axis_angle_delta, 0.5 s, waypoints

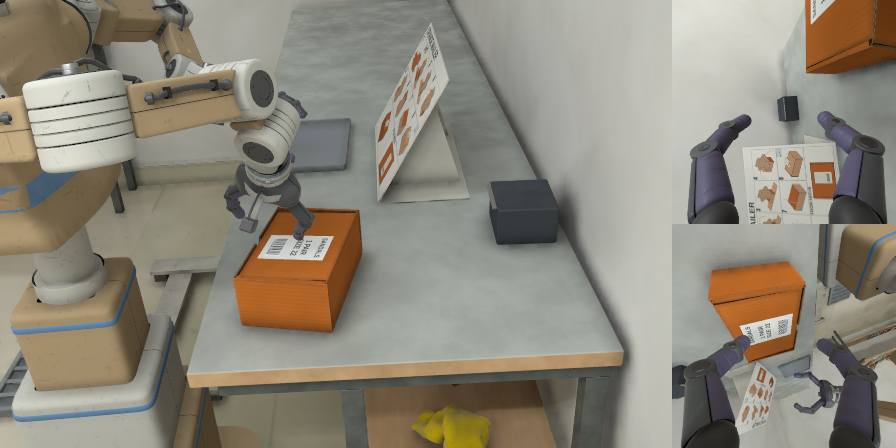R 389 -149 198, -13 54 -83, -91 28 32, 79, tips 0 -48 146, 0 47 147. L 423 170 204, 78 -53 -33, -33 9 -94, 79, tips 0 48 146, 0 -47 147. Base. Camera 500 -1100 726, -1 87 -49, 100 -4 -8

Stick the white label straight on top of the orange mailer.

done
